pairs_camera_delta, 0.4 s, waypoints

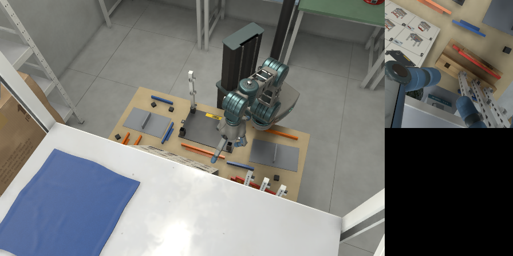R 161 52 1231, 5 51 86, 78 51 -35, 35, tips 0 -27 158, 124 0 138, 0 27 158, -124 0 138. Base. Camera 1481, -4 -53 -85

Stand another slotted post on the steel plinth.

position x=+73 y=+118 z=-50 rotation rx=-1.7 ry=-6.2 rz=-8.8 grip=+1 index index_x=+0 index_y=+0 index_z=+0 middle middle_x=+0 middle_y=+0 middle_z=+0 ring ring_x=+1 ring_y=+0 ring_z=+1
